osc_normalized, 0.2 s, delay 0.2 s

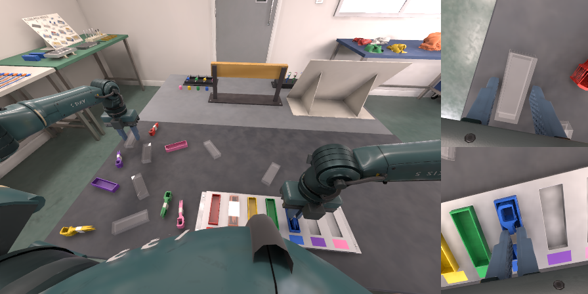R 316 -139 37, -1 0 -100, 13 -99 0, 8. L 503 494 20, 0 1 -100, 29 -96 -1, 40. Base. Head 13 46. Camera 108 18 467, 68 16 -72, 22 -97 0

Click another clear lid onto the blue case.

[0.000, 0.000, 0.006, 0.000, 0.000, 0.000, 0.68, 0.000, 0.000, 0.007, 0.000, 0.000, 0.000, 0.62, 0.000, 0.000, 0.000, 0.000, 0.000]
